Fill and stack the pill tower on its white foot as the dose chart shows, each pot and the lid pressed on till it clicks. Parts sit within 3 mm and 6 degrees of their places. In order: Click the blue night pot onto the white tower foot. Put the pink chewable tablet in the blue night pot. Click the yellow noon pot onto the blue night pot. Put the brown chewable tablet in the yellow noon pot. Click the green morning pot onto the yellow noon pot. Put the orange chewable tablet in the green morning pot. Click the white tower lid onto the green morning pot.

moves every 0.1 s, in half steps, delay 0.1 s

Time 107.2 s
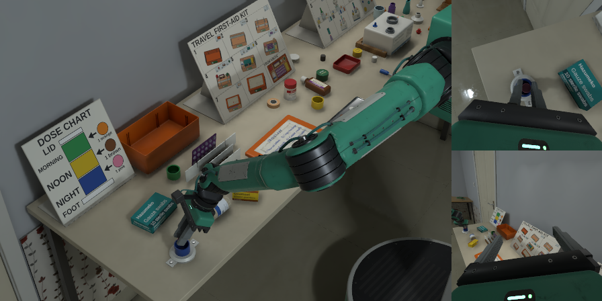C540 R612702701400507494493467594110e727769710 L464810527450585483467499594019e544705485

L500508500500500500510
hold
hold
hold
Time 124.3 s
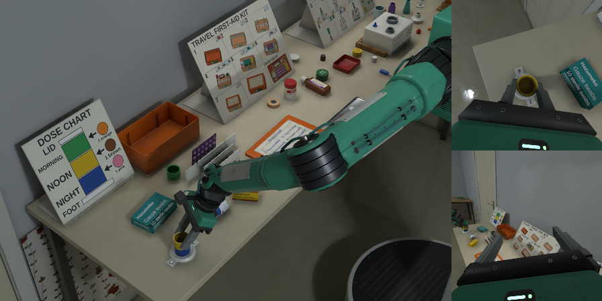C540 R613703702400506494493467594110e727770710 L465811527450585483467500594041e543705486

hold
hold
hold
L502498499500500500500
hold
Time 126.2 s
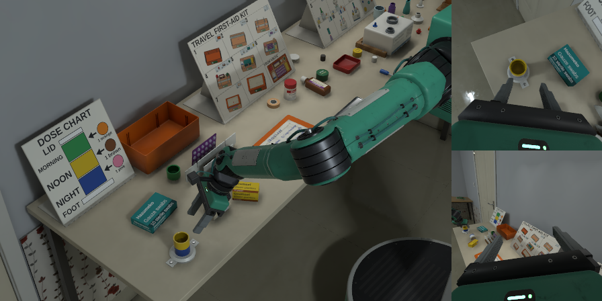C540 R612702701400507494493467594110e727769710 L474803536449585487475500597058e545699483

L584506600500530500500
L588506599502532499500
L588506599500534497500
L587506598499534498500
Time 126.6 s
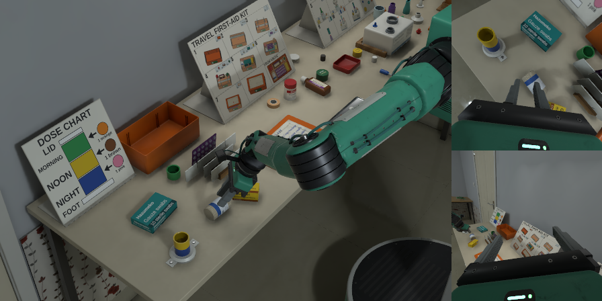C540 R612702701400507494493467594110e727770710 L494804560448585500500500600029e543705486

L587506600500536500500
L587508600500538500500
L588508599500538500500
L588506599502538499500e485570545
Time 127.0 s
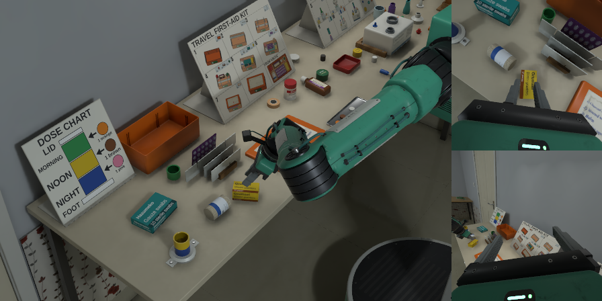C540 R612702701400507494493467594110e727769710 L513806582450586513528501596029e541718491

L589506596502538499500
L587506598500538500500
L590506598500538500500
L590506598502538499500
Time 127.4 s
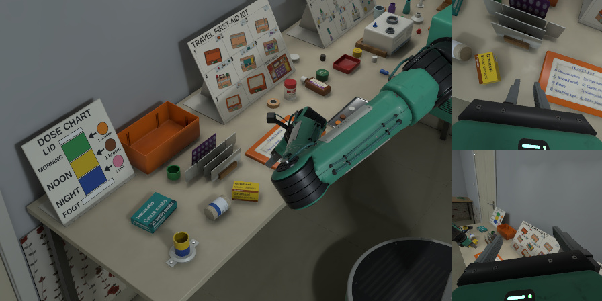C540 R612702701400507494493467594110e727770711 L532808604456586527554501584029e538734502

L590506598502538499500
L589508596500538500500
L589508596500536500500
L590508595499534498500
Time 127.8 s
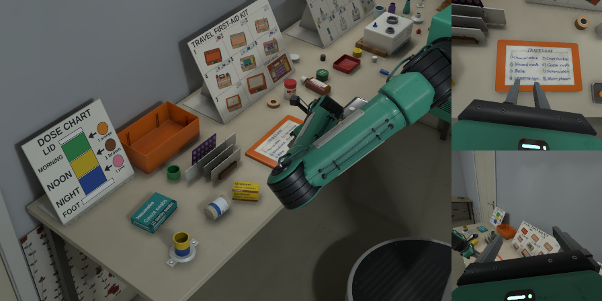C540 R612702702400507494493467594110e727770711 L552809626466586538576501565029e537751519

L590506595500534497500
L590508595502534499500
L589508594502532499500
L588508592500530500500
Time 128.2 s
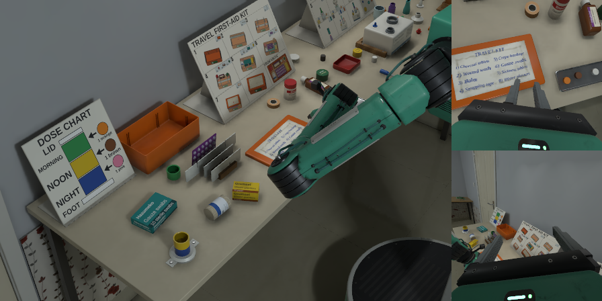C540 R612702702400507494493467594110e727770711 L571812647478586545590500543029e539763541

L586510589500528500500
L576510578502522499500
L560508563502516499500
L543508543500512500500
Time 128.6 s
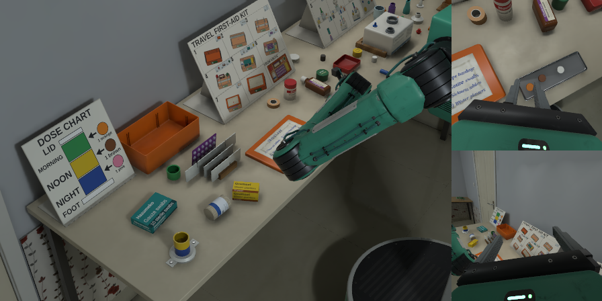C540 R612703702400507494493467594110e727770711 L589814667487586549597501524029e545769563

L527506527500508500500
L514502512
hold
L500498497
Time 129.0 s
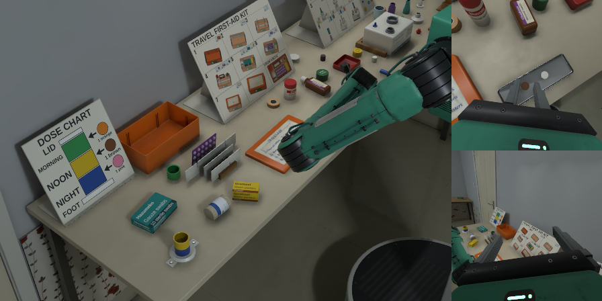C540 R612702702400506494493467594110e727770711 L596816675490586549598501518029e548771571

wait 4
L499500496
L498500494
hold
hold
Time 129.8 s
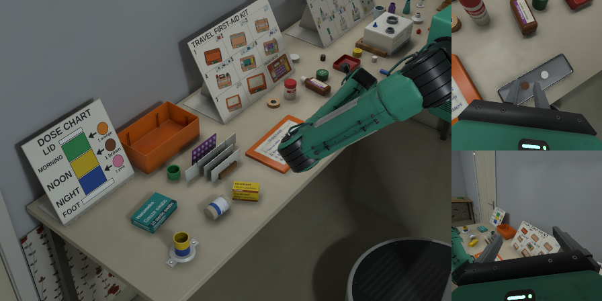C540 R612702702400506494493467594110e727770711 L596816674491586549598500518029e548771571

hold
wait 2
L498512501
L496524505
L498522504
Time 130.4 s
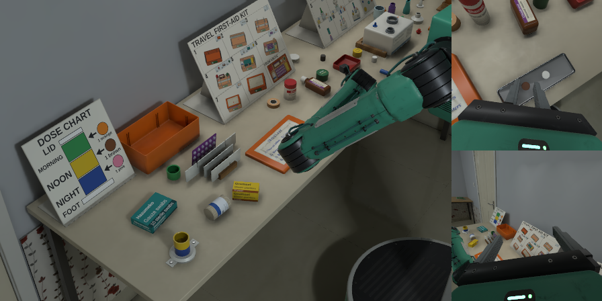C540 R612702702400506494493467594110e727770711 L596818675491586549598500518029e548771571

L498512501
L500504500
hold
hold
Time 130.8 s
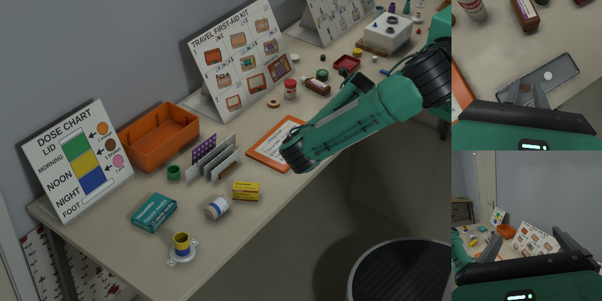C540 R612702702400506494493467594110e727770711 L595821675491586549598500518029e549772571

L500498497500500500486
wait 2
L499500498
hold
L500500497500500500496
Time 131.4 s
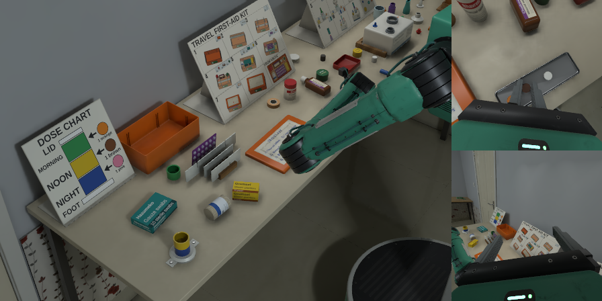C540 R612702702400506494493467594110e727770711 L595821675491586549598500518019e549772571

Le505504497
hold
hold
L492488489
L480476475
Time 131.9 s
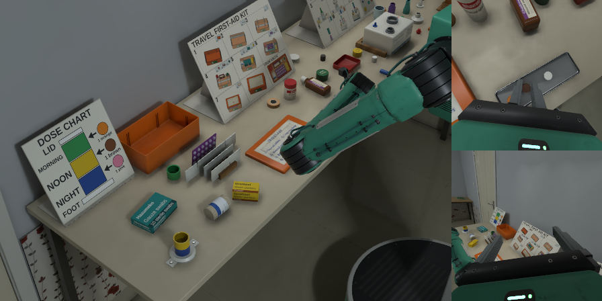C540 R612702702400506494493467594110e728769710 L595821675491586549598500518018e549772570

L457468450502492499500
L435470426502482499500
L422472411500476500500
L417474405498474501500
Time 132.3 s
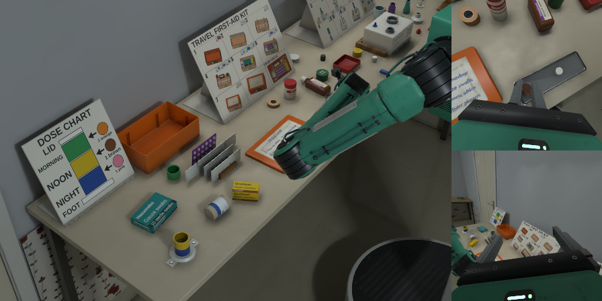C540 R612703702400506494493467594110e727770710 L586815665488586549597500524018e543768559

L412476405500470500500e478464397
L414478404500468500500
L414478404498468501500
L414480404498466501500
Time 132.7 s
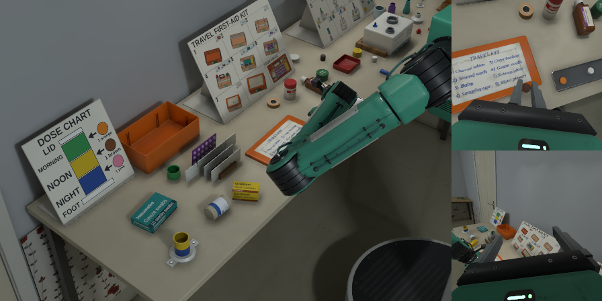C540 R612702702400506494493467594110e727770710 L567810644478586545589499545018e538759536

L414480404500464500500
L416480403500464500500
L415482401498464501500
L415482401498462501500
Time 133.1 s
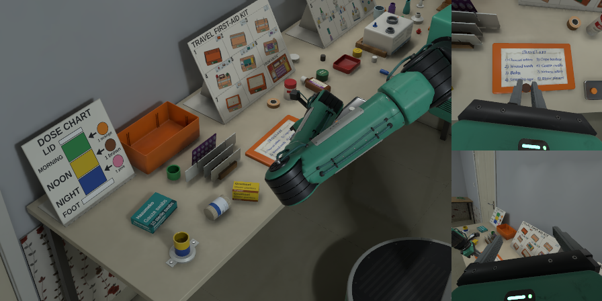C540 R612702702400506494493467594110e727770710 L548806623467586538574499567018e536746515

L416482403501462502500
L415484401500462500500
L415486401498462501500
L415486401498462501500
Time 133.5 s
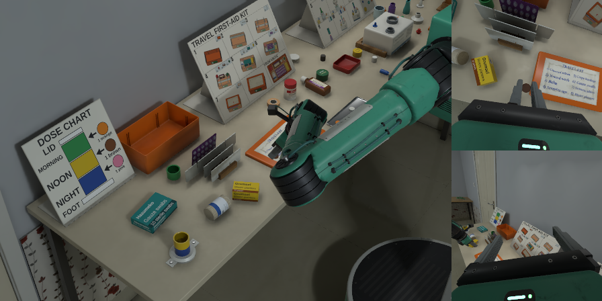C540 R612702701400506494493467594110e727770710 L529802602457586527552499585018e538728499

L417486402500462500500
L416488400500462500500
L418490399498462501500
L418490399498464501500
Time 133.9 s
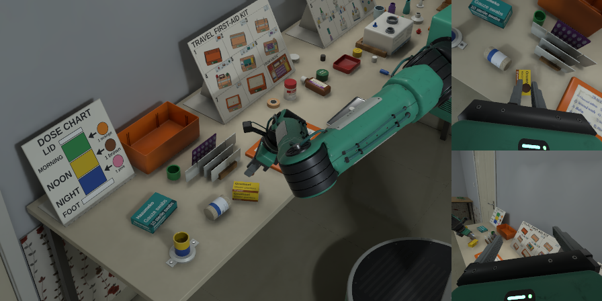C540 R612702701400507494493467594110e727770710 L510800580452586513525499597018e541712489

L419492403500466500500
L417496402500466500500
L419500401500466500500
L420502402498468501500
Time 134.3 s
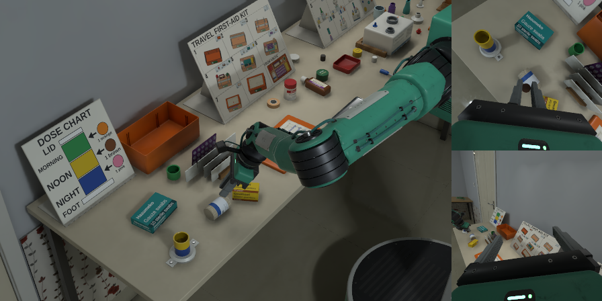C540 R612702701400507494493467594110e727770710 L491798558450587500498500600018e545700484

L421506404498472501500
L425510409500474500500
L435514423500478500500
L450516440498484501500
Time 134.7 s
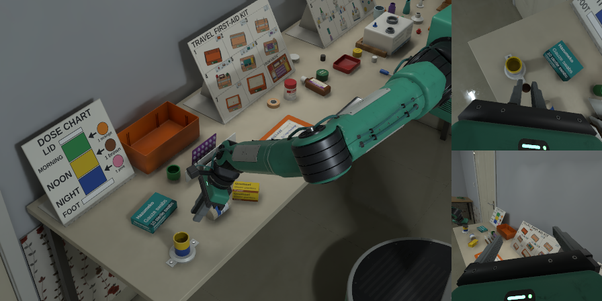C540 R612702701400507494493467594110e727770710 L473800536452587488476500597018e546698483

L467514457498490501500
L481510474500494500500
L493504487
hold
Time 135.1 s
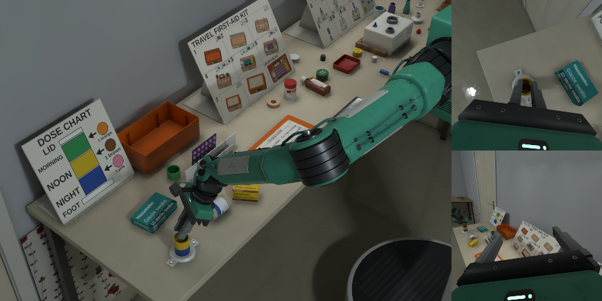C540 R612702701400507494493467594110e727770710 L464804526453587484468500595018e545700484

hold
hold
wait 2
L504496502
L505496504
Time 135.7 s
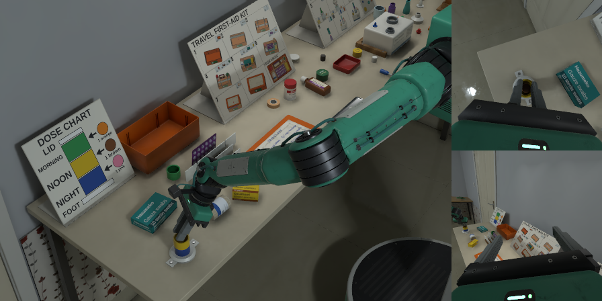C540 R612702701400507494493467594110e727770710 L464804526453587484467500595018e545701484

hold
L503496500
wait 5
L502502499
L502506499500498503510
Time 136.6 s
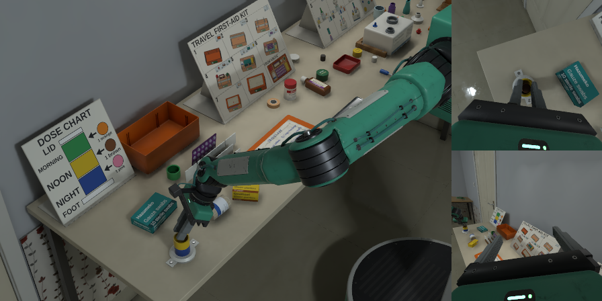C540 R612702701400507494493467594110e727770710 L464804526453587484467500595018e545700484

L502504499
L502500499500500500500
hold
hold
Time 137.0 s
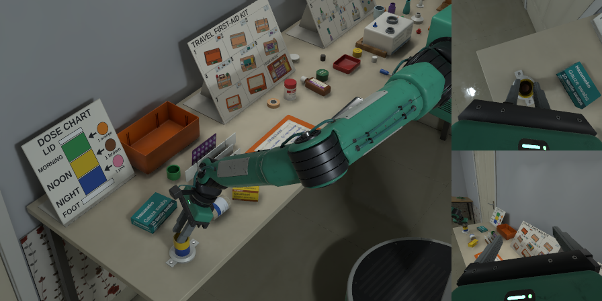C540 R612702701400507494493467594110e727770710 L464805526452586483467500594028e544701484

hold
L504484509
L506472523500502500500
L500468552500512500500
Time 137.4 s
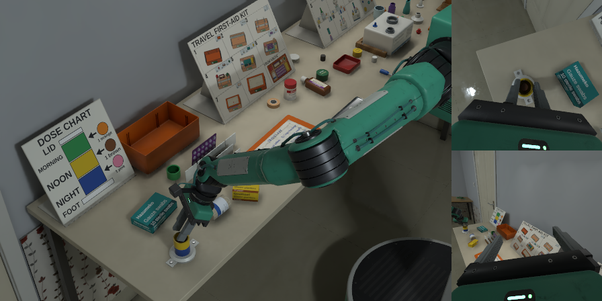C540 R612702701400507494493467594110e727770710 L464803527452586484467500594028e544701484

L493472583501524502500
L490478603500534503500
L489484609500540503529
L490490606502540503500
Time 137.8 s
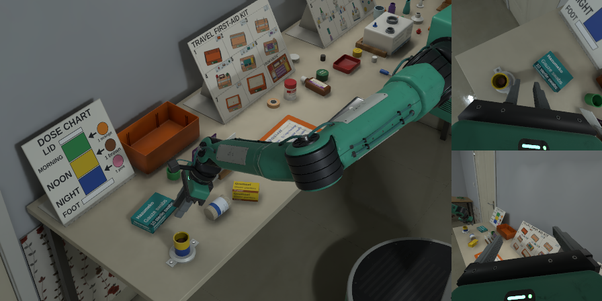C540 R612702701400507494493467594110e727770710 L462799546449586493487500599028e543705486

L489494599502540503500
L491498597501542504500
L493502596501542504500e480542537
L491506597502542503500e479540540
